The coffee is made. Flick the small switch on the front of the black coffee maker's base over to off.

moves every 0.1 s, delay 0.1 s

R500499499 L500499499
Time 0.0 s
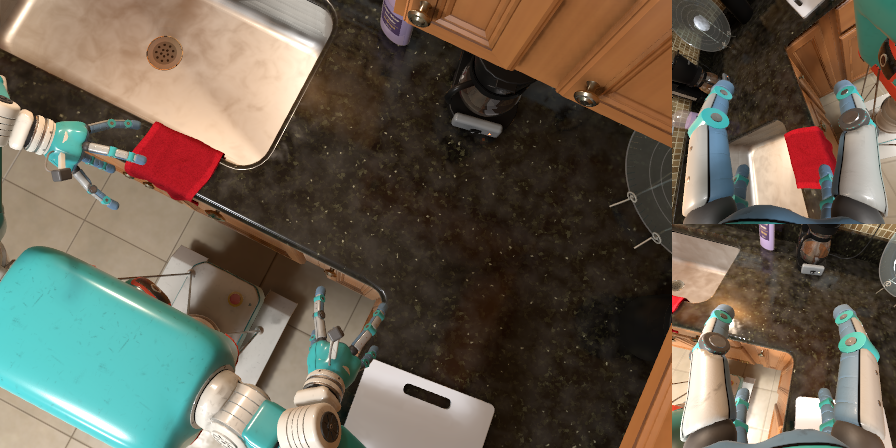C582 R508766247526568569561544434126t500427623i572500623m500572623r428500623e527778168 L410767315577562482481495402126t500573623i573500623m500427623r427500623e332790352

Rt500506503i497500501m500497501r503500501
Rt500526508i483500506m500483506r517500506
Rt500554507i465500509m500465509r535500509
Rt500573494i455500506m500455506r545500506
Rt500569480i459500502m500459502r541500502
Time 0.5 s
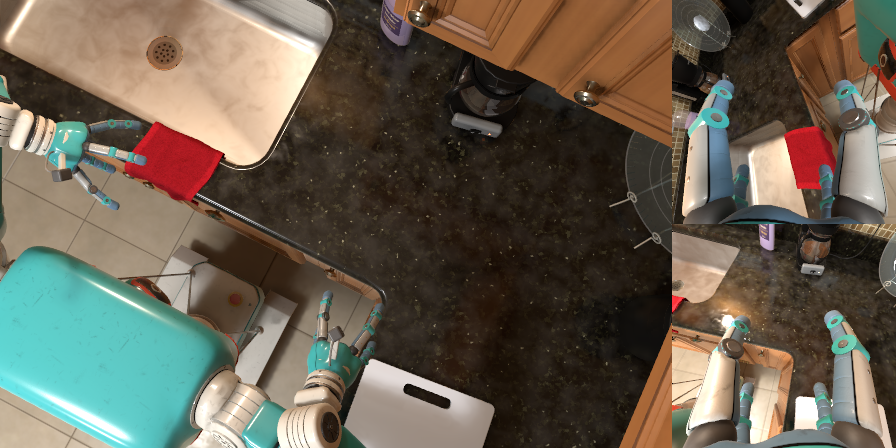C582 R508766247526568569561544434091t500454632i558500629m500558629r442500629e527778168 L410767314577562482481495402126t500573623i573500623m500427623r427500623e332790352

Ri474500499m500474499r526500499
Ri493500500m500493500r507500500
Ri497500499m500498499r503500499
Rt500499500i495500493m500492492r505500493
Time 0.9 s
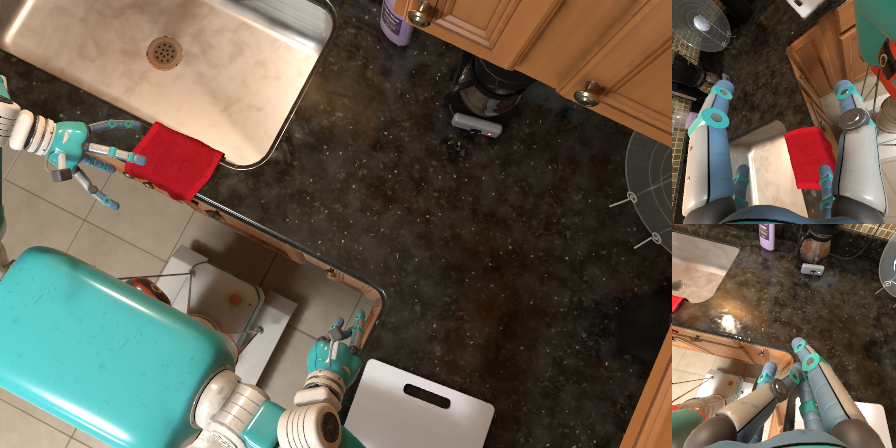C582 R508766247526568569561544434000t500518615i522500631m500525632r478500631e527778168 L410767314577562482481495402126t500573623i573500623m500427623r427500623e332790352

Rt500492505i492500478m500490477r508500478
Rt500484508i499500465m500494465r501500465
Rt500482509i505500470m500497466r495500470
Rt500487506i508500481m500496476r492500481
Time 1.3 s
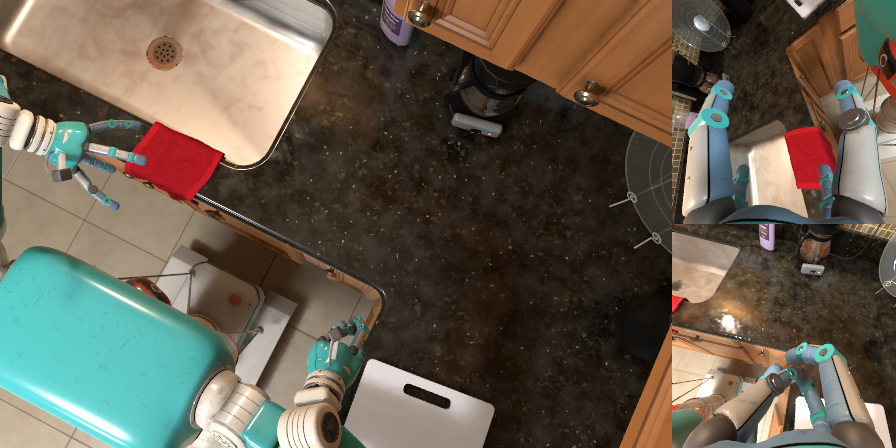C582 R508766247526568569561544434000t500516615i511500611m500523618r489500611e527778168 L410767314577562482481495402126t500573623i573500623m500427623r427500623e332790352

Rt500495501i503500492m500502489r497500492
Rt500497501i503500497m500502496r497500497
hold
Ri502500499r498500499
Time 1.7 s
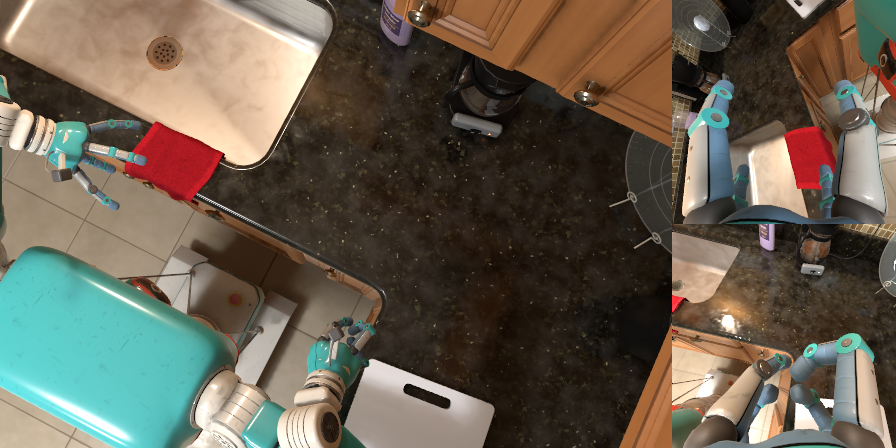C582 R508766247526568569561544434004t500501622i518500592m500519592r482500592e527778168 L410767314577562482481495402126t500573623i573500623m500427623r427500623e332790352

R500498501500499500500
R502498502500498500500
R503498503500498499500
R505498505501497499500
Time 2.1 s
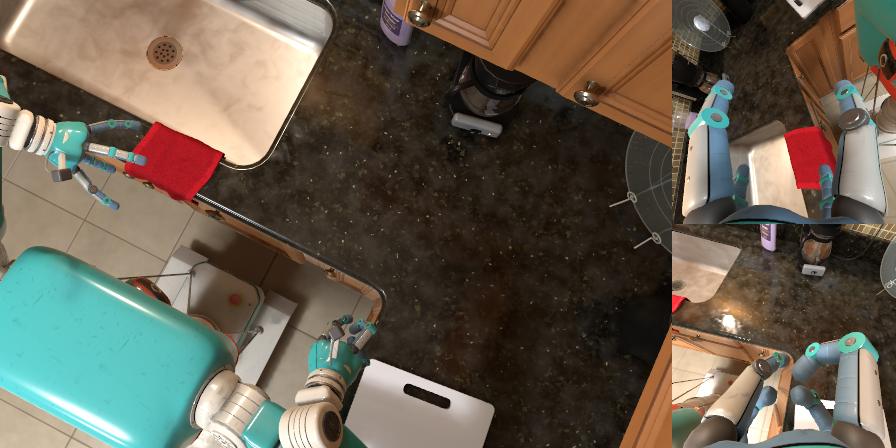C582 R508766248525568569562544435006t500500623i519500591m500519591r481500591e527778168 L410767314577562482481495402126t500573623i573500623m500427623r427500623e332790352

R506498507501495499500e503506503
R508498508501494499500e504507505
R510497509501493499500e503506504
R512497510501493498500e503506503
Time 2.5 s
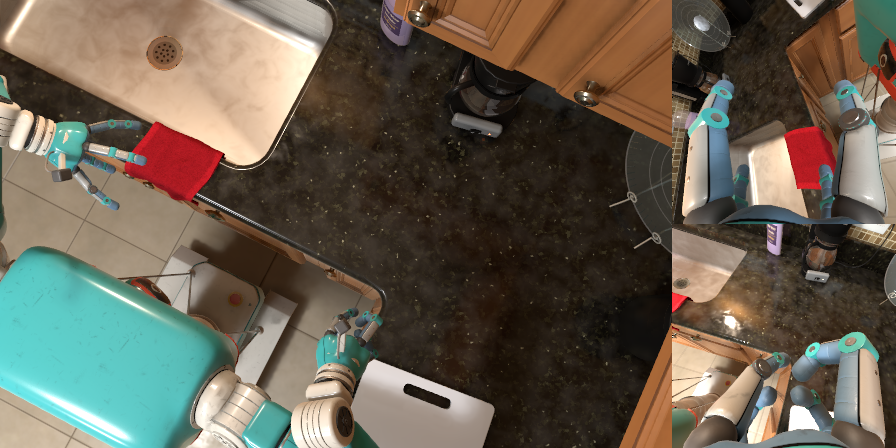C582 R511765251521567572567544440006t500500623i519500591m500519591r481500591e528780169 L410768314577562482481495402126t500573623i573500623m500427623r427500623e332790352

R513498512502492497500e503507503
R515499515502491497500e505509506
R517500516502491497500e505509507
R519501518502490496500e505509507
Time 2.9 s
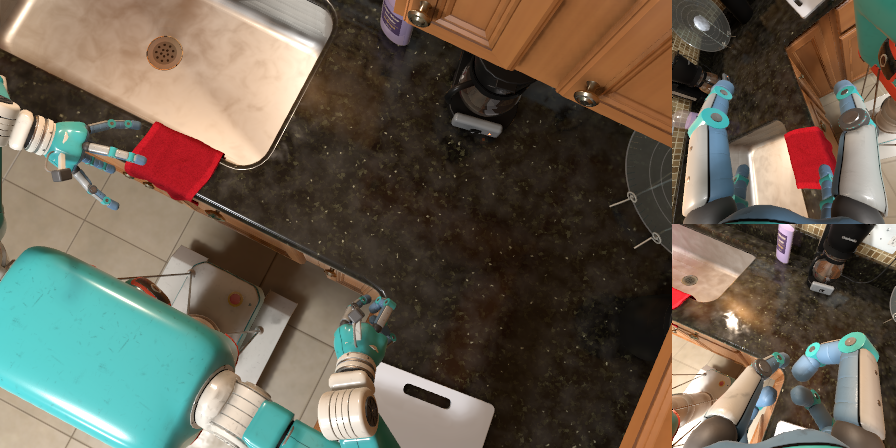C582 R517765257515565575575542449006t500500623i519500591m500519591r481500591e530783171 L410767314577562482481495402126t500573623i573500623m500427623r427500623e332790352

R520502519503490495500e505509508
R522503521503490494500e506510509
R523505522503490493500e506510510
R524507524503490492500e507512513
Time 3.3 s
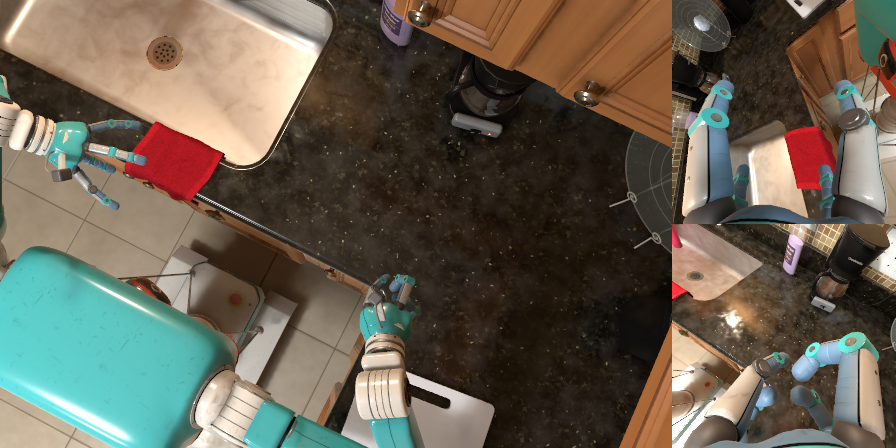C582 R526767266508561579585538463006t500500623i519500591m500519591r481500591e532787175 L410767314577562482481495402126t500573623i573500623m500427623r427500623e332790352

R525509526503490492500e507511514
R525511527503490491500e506509513
R524514528503490489500e506510514
R523517529503490488500e506509516
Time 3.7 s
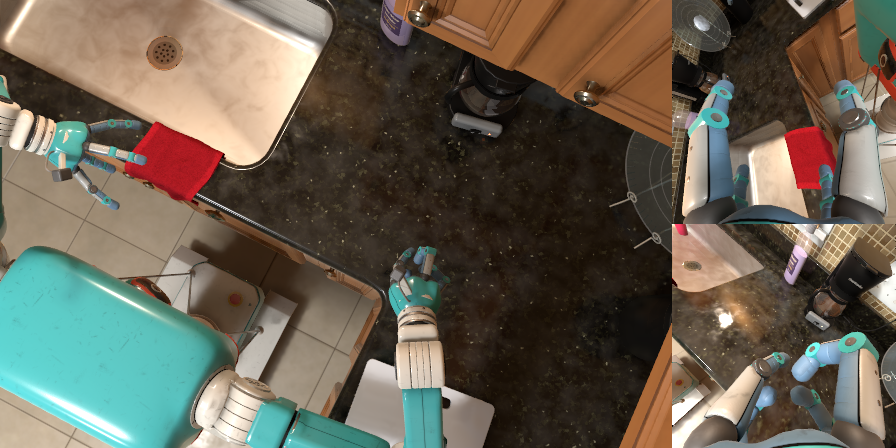C582 R537771277502557582593528478006t500500623i519500591m500519591r481500591e535790181 L410767315577562482481495402126t500573623i573500623m500427623r427500623e332790352

R523518530502491487500e506507516
R522520530501491486500e506508519
R521522530501491486500e505506518
R520523530500491485500e505504519
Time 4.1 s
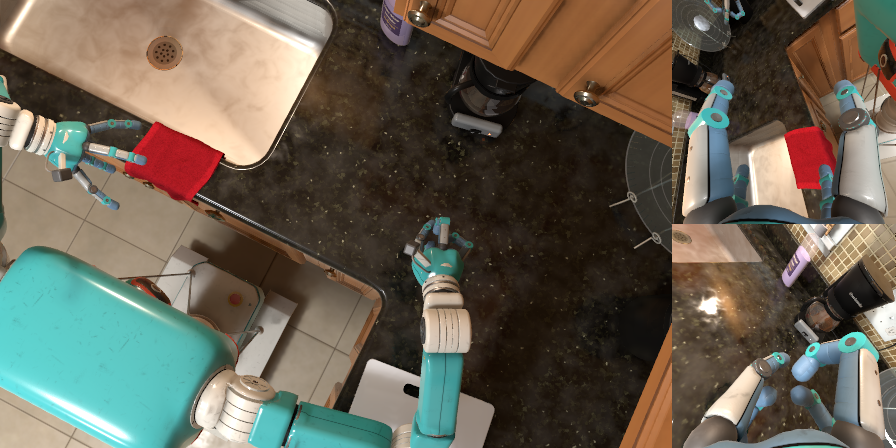C582 R547780291501555584599509493006t500500623i519500591m500519591r481500591e537794189 L410767314577562482481495402126t500573623i573500623m500427623r427500623e332790352

R518524529499491484500e504505518
R517525529499491483500e504502520
R515523527499491482500e503500518
R513525525498491482500e502501516
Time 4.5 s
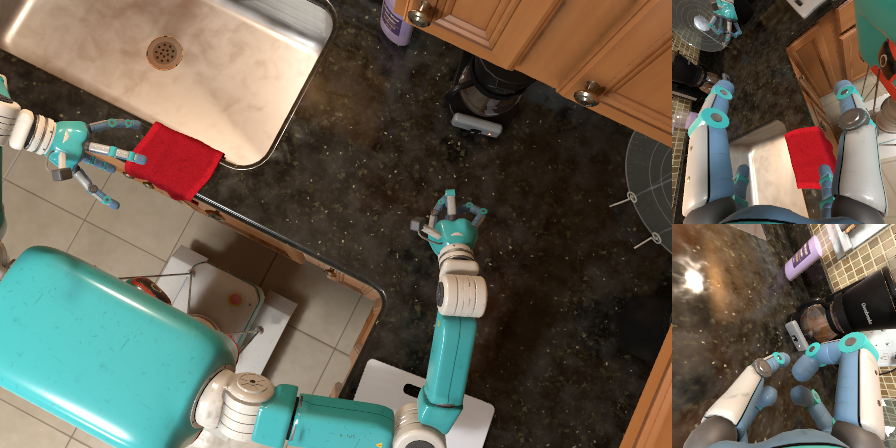C582 R556791304502555583599485507006t500500623i519500591m500519591r481500591e539795197 L410767315577562482481495402126t500573623i573500623m500427623r427500623e332790352

R513522523498492482500e502498516
R512521521497492482500e502497517
R511520519497492482500e501499515
R510518518497492482500e501496515
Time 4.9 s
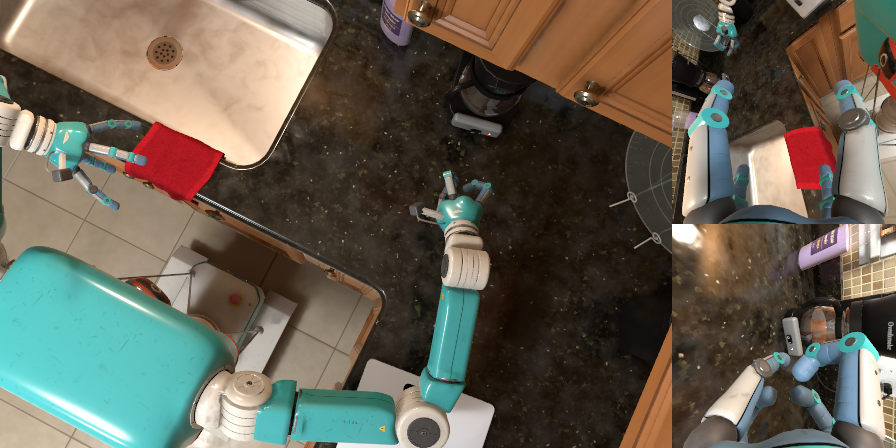C582 R562803315507558581589460521006t500500623i519500591m500519591r481500591e540795205 L410768314577562482481495402126t500573623i573500623m500427623r427500623e332791352

R509517515496493483500e501494515
R509515513496493485500e500497512 L499499500
R508511511497493486500e500496511
R507510509497494487500e500497510
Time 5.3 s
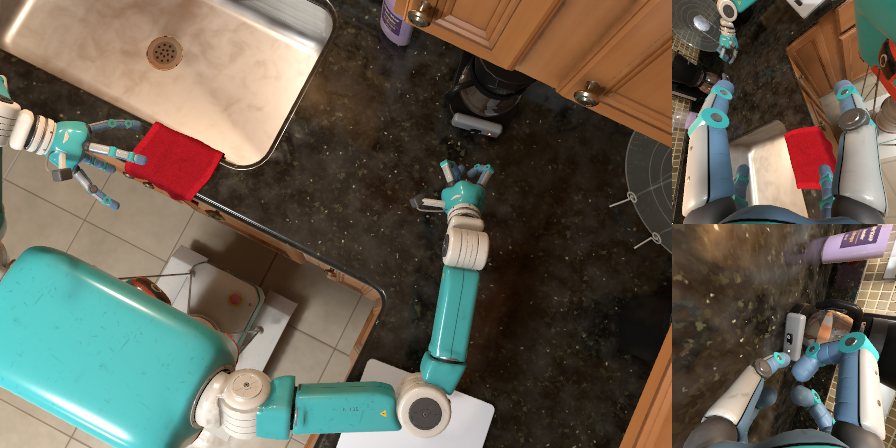C582 R566811322512560579573441534006t500500623i519500591m500519591r481500591e540793212 L410767315577562482481495402126t500573623i573500623m500427623r427500623e332790352

R506509507497495488500e500497509
R506507506497496489500e500495508
R505504504498497491500e500497507
R503503503498497494500e499499503
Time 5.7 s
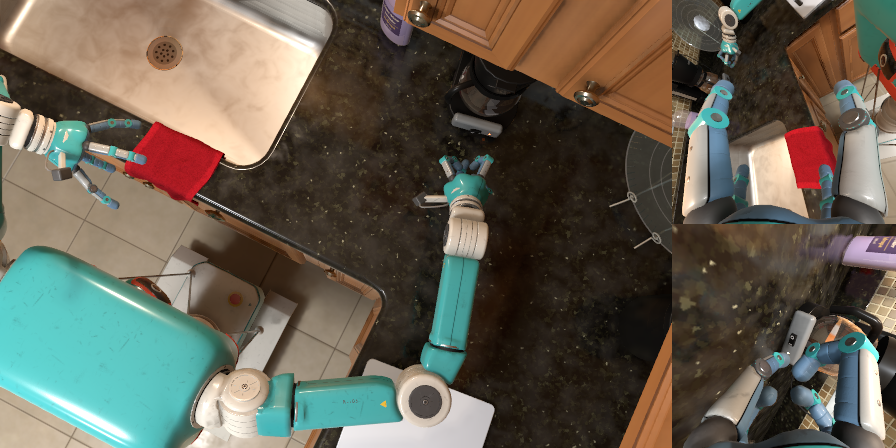C582 R570815326517561577557430543006t500500623i519500591m500519591r481500591e540791216 L410767315577562482481495402126t500573623i573500623m500427623r427500623e332791352

R502502502499498495500
R501501501499499497500
hold
hold
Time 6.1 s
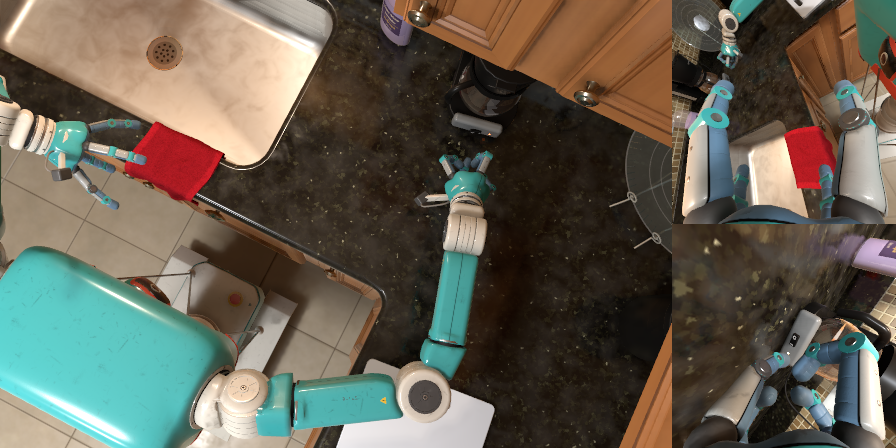C582 R571817327519562576550427546006t500500623i519500591m500519591r481500591e540791217 L410768315577562482481495402126t500573623i573500623m500427623r427500623e331790352

R500498499
hold
R500500501
R502507505
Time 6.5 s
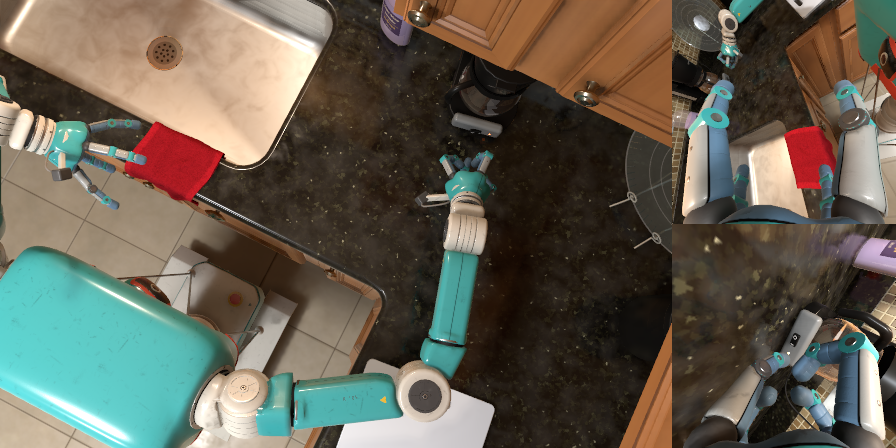C582 R571817327519562576551427546006t500500623i519500591m500519591r481500591e540791217 L410768315577562482481495402126t500573623i573500623m500427623r427500623e331790352

R504512511
R504511517
R505506524
R507503537
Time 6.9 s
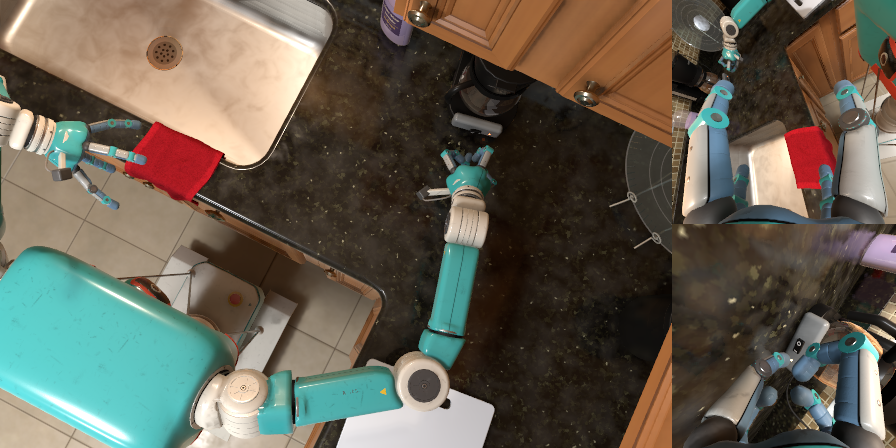C582 R572822332519562576551427547006t500500623i519500591m500519591r481500591e539794223 L410768315577562482481495402126t500573623i573500623m500427623r427500623e331790352

R507502539
R501500513
R500496483501500499500
R505492463t500501500
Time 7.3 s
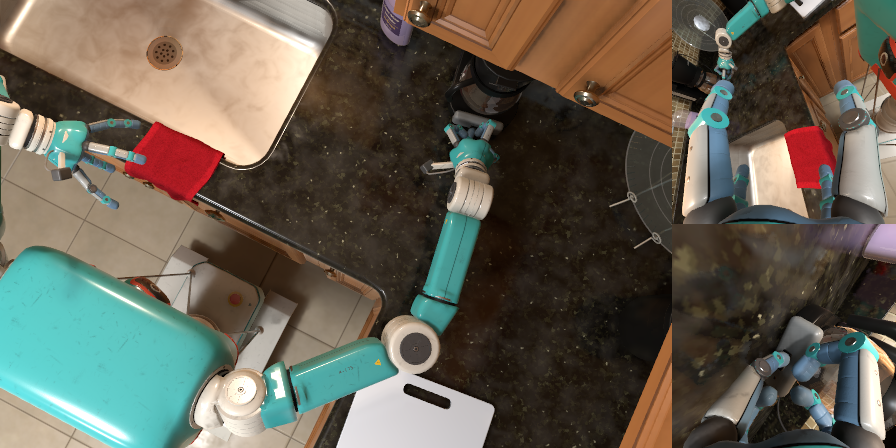C582 R574823344519562576550427547006t500499624i519500591m500519591r481500591e536796236 L410768315577562482481495402126t500573623i573500623m500427623r427500623e331790352

R507489460
R505492476
R501497493
hold
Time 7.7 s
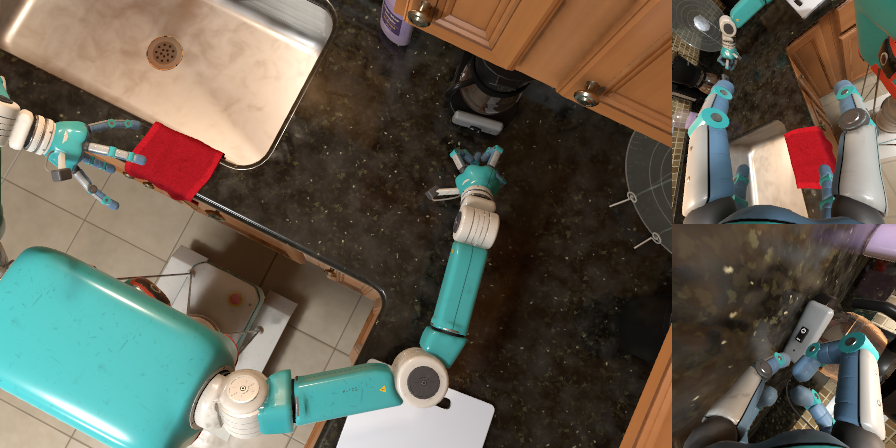C582 R577820330519561577550427546006t500500624i519500591m500519591r481500591e539794223 L410767314577562482481495402126t500573623i573500623m500427623r427500623e331790352

R500499499
R499494494
R496482483
R493471473
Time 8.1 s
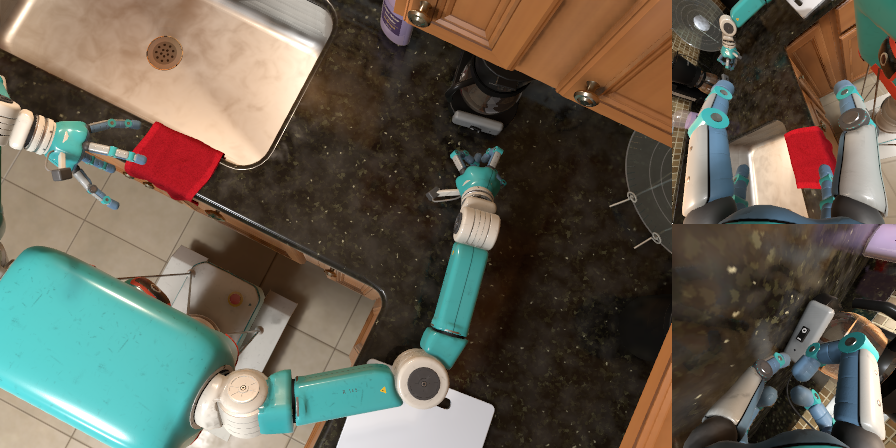C582 R577820329519562576550427546006t500500624i519500591m500519591r481500591e540794222 L410768315577562482481495402126t500573623i573500623m500427623r427500623e331790352

R492466468
R492471471
R496484484
R498495495
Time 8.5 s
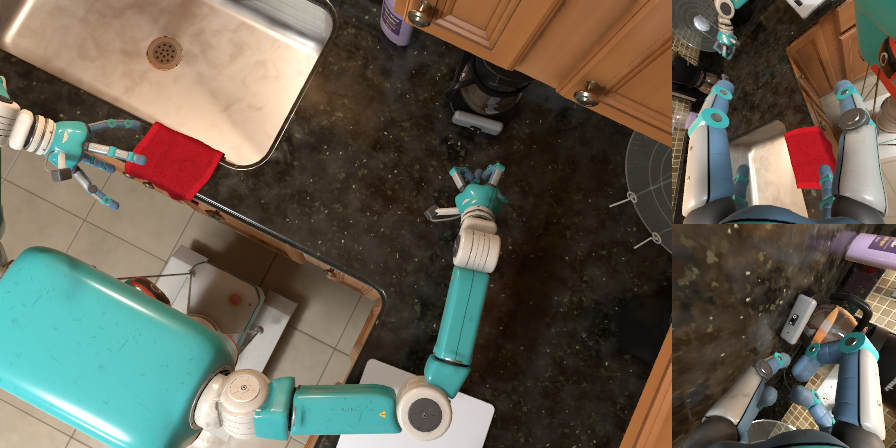C582 R574807317519561577550427546006t500500624i519500591m500519591r481500591e540786209 L410767315577562482481495402126t500573623i573500623m500427623r427500623e331790352

R500498500
hold
Rt500498500i500500501m500500501r500500501
Rt500485505i504500513m500505513r496500513
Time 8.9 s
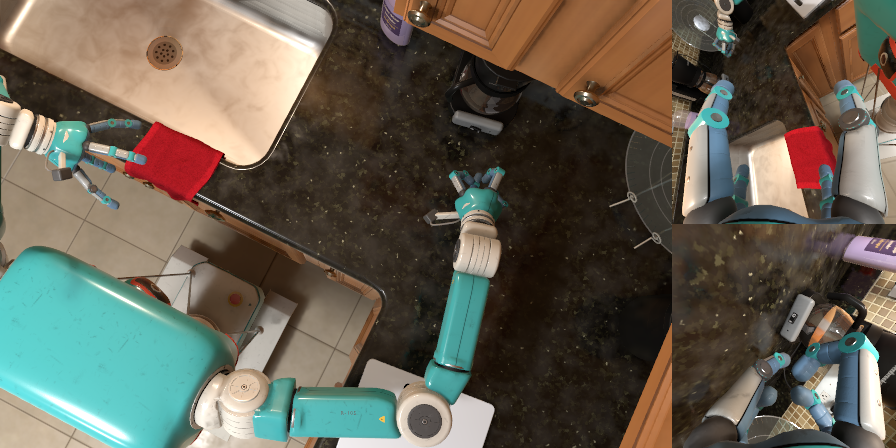C582 R574806317519561577550427546006t500500624i519500591m500519591r481500591e540785208 L410768315577562482481495402126t500573623i573500623m500427623r427500623e331790352

Rt500461508i521500529m500522529r479500529
Rt500446503i543500530m500543530r457500530
Rt500446495i544500518m500544518r456500518
Rt500464492
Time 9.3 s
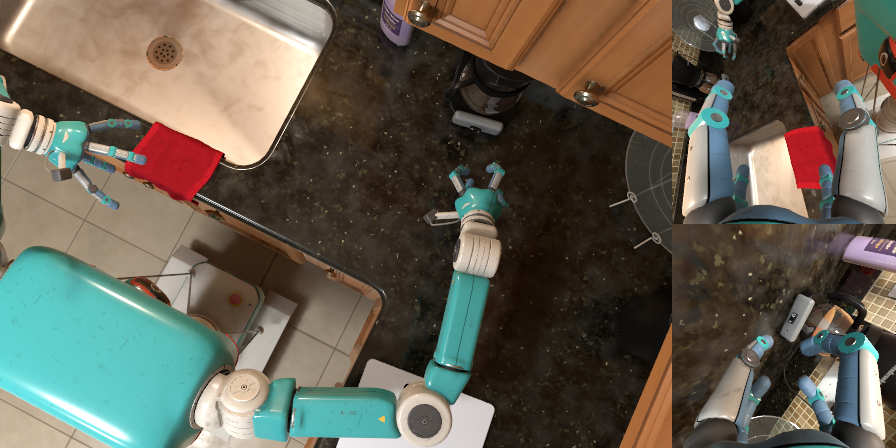C582 R574806317519561577550427546061t500464631i539500619m500539619r461500619e540785208 L410768315577562482481495402126t500573623i573500623m500427623r427500623e331790352

Rt500481494i517500499m500516498r483500499
Ri508500499r492500499
hold
Rm500502500
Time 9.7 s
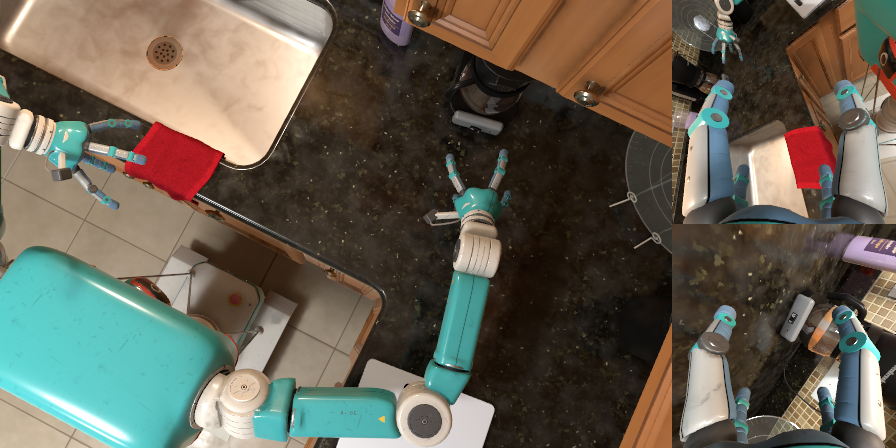C582 R574806317519561577550427546126t500428624i572500623m500571623r428500623e540785208 L410767315577562482481495402126t500573623i573500623m500427623r427500623e331790352

hold
hold
hold
hold
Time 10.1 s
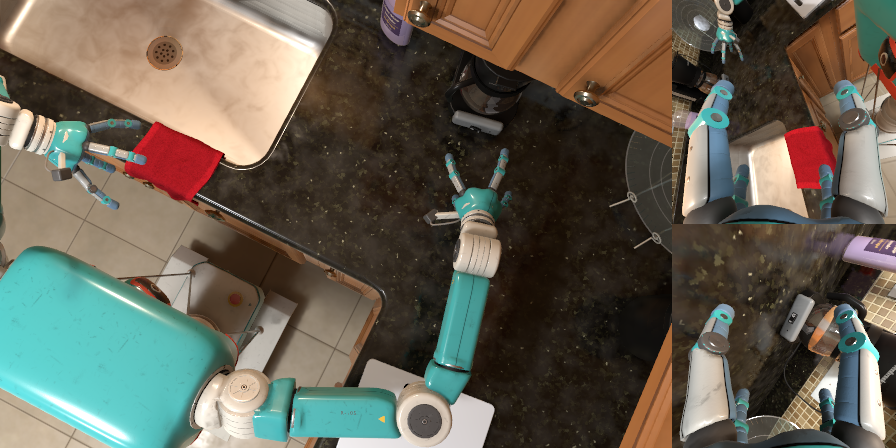C582 R574806317519561577550427546126t500427623i573500623m500573623r427500623e540785208 L410767315577562482481495402126t500573623i573500623m500427623r427500623e331790352

hold
hold
hold
hold
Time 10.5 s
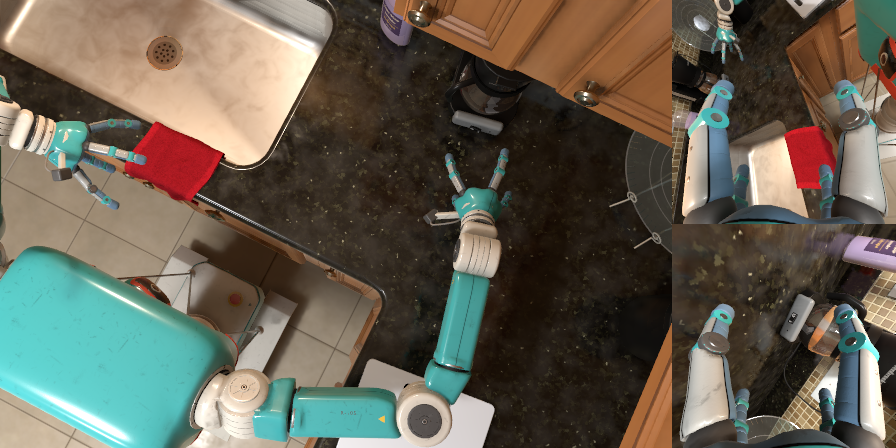C582 R574806317519561577550427546126t500427623i573500623m500573623r427500623e540785208 L410768315577562482481495402126t500573623i573500623m500427623r427500623e331790352

done
